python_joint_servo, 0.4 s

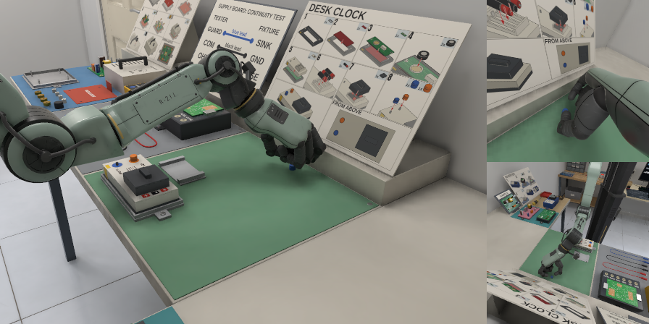R joints -63 24 83 -27 -72 70, 458 574 24, 4 35 -94, 100 -1 4, 16, tips 22 31 129, 23 81 130, 8 52 89, -13 48 80. Torso joints 661. Base. Camera 712 -220 439, -38 80 -45, 90 43 0
arm.servo_j([-1.094, 0.416, 1.444, -0.474, -1.262, 1.225])
arm.gripper.move(0.016)
arm.move_thumb(0.022, 0.031, 0.129)
arm.move_index(0.023, 0.081, 0.130)
arm.move_middle(0.008, 0.052, 0.089)
arm.move_ring(-0.013, 0.048, 0.080)
torso.move(0.661)
base.move(0.000, 0.000, 0.000)

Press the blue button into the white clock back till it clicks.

arm.servo_j([-1.097, 0.411, 1.439, -0.482, -1.246, 1.240])
arm.move_ring(-0.013, 0.048, 0.079)
